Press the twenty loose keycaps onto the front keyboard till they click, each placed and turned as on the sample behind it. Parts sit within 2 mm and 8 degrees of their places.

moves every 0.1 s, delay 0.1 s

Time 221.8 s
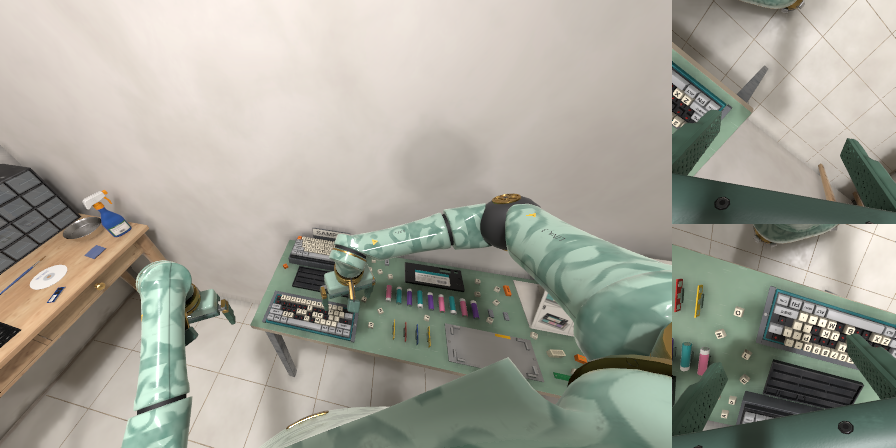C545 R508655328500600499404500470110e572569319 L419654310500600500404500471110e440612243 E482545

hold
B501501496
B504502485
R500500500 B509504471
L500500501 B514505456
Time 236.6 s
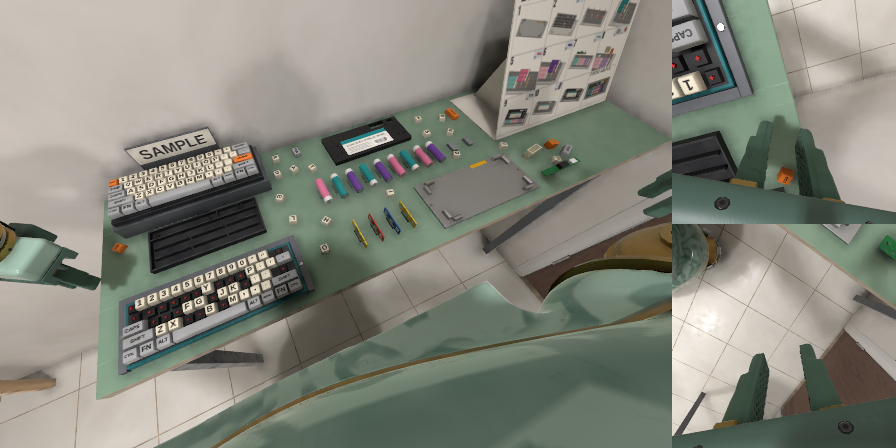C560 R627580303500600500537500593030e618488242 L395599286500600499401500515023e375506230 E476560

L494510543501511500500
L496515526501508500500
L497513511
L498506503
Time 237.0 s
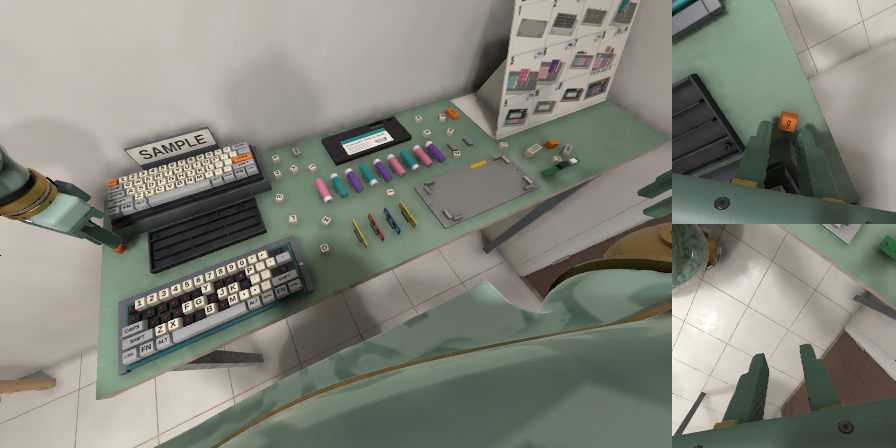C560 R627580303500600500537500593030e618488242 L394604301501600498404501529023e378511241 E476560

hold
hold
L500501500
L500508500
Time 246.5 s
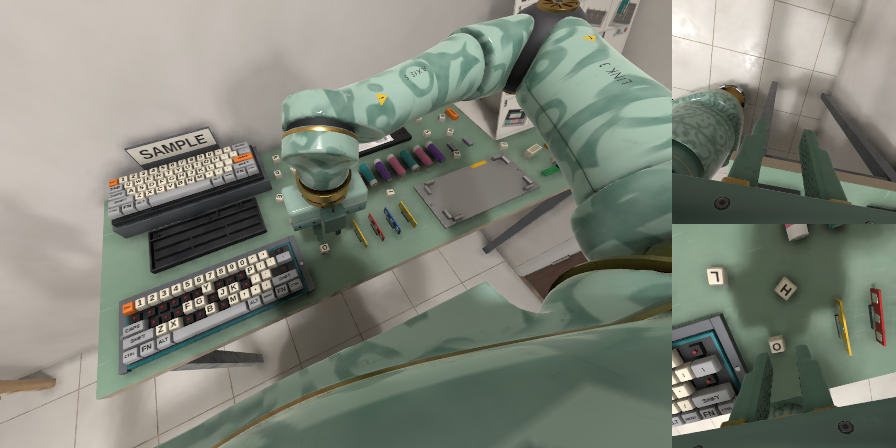C560 R496598299501600500594499533023e559537332 L374582241501600499461501592030e376550173 E476560

R500511499500501501500
hold
R500500500
hold
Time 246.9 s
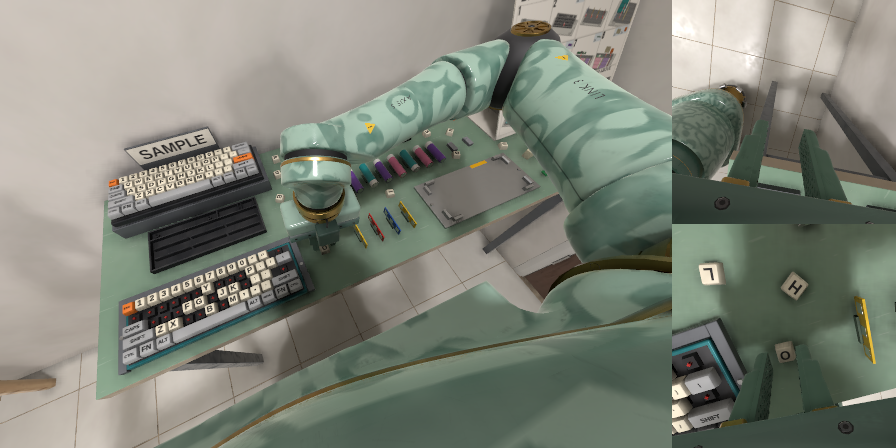C560 R494604299500600500595500531023e558541332 L374582241501600499461501592030e376550172 E476560

R501502498
R503507494499499499500
R503510493
R502511495
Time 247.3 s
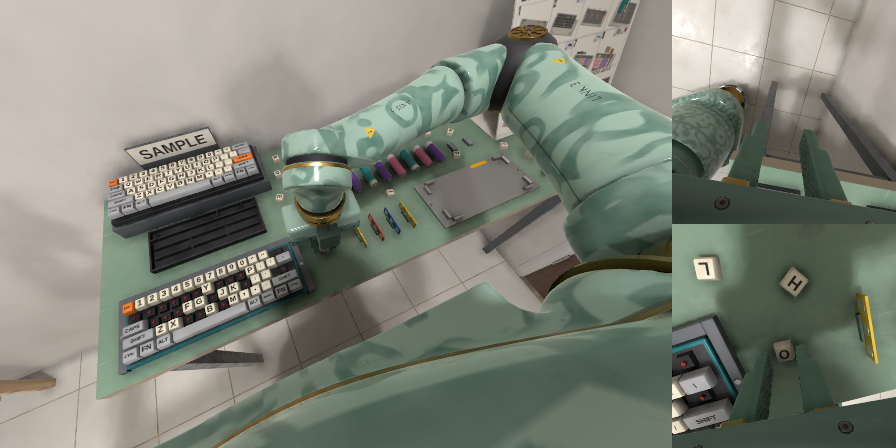C560 R495606297501600499595500531023e558543331 L373582241501600499461501592030e376550172 E476560

R501509498
R500506500
R500503500
hold
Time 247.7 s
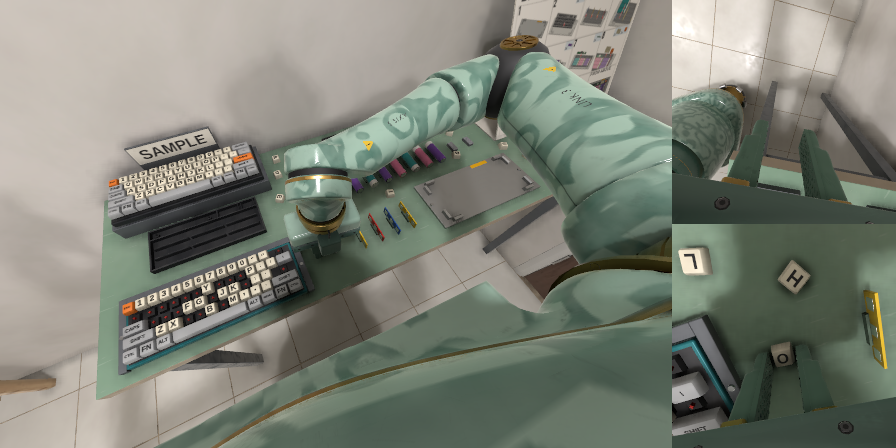C560 R495609297501600499595500531023e558545331 L373582241501600499461501592030e376550172 E476560

hold
R501500500500500500491
hold
hold
R500499499
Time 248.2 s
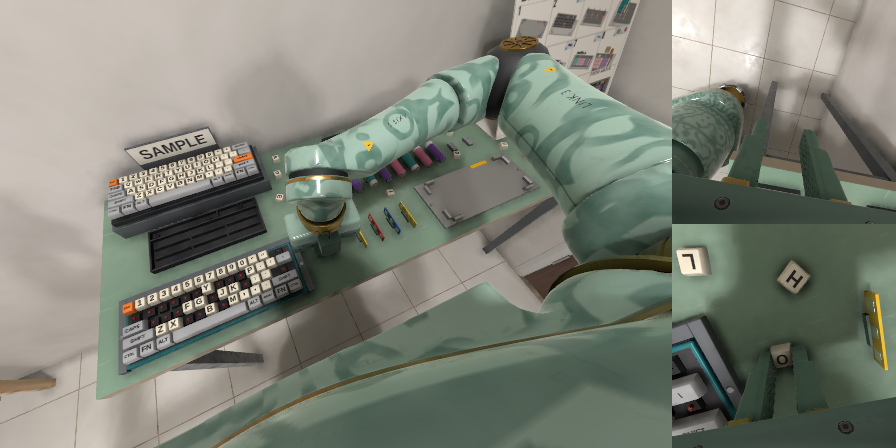C560 R495609297501600499595500531017e558545331 L373582241501600499461501592030e376550172 E476560

R500499499500500500496
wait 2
R498490499
R494480497
R481473492500499500500
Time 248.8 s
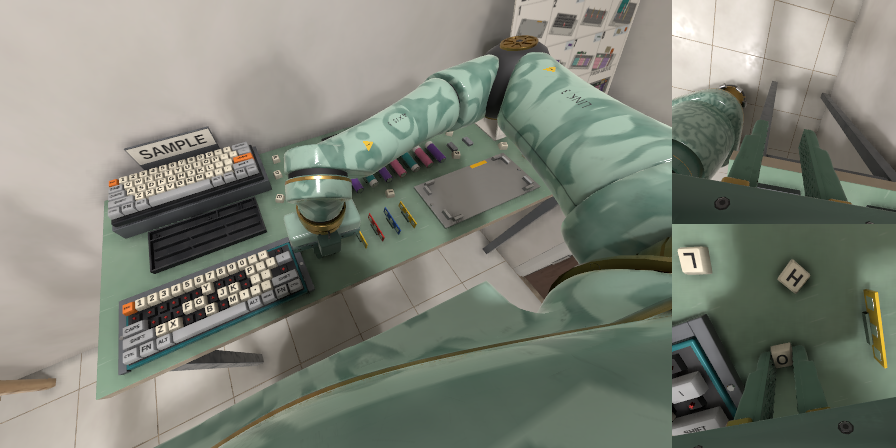C560 R494606296501600499595500531017e556543331 L373582241501600499461501592030e376550172 E476560

R467474486500497500500
R452483481500496500500
R443492477500496500500
R443498476500496500500
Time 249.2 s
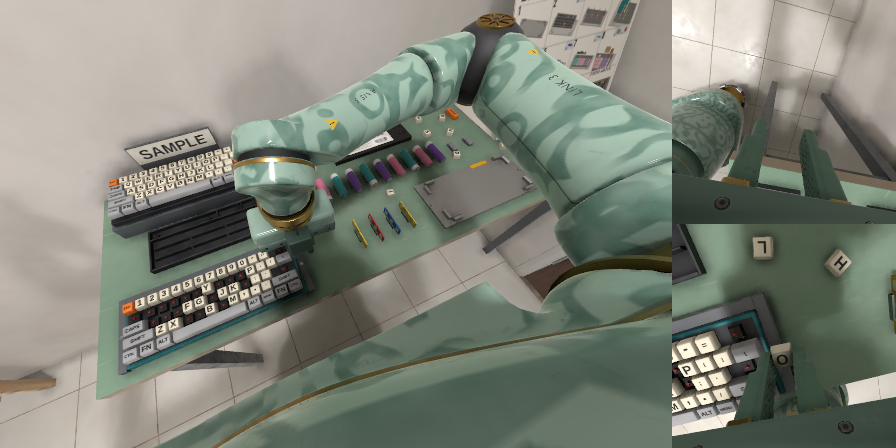C560 R479598291501600499594499535017e535539329 L373582241501600499461501592030e376550172 E476560

R449501479500497501500
R462503484500498502500
R474505489500498502500
R487504495
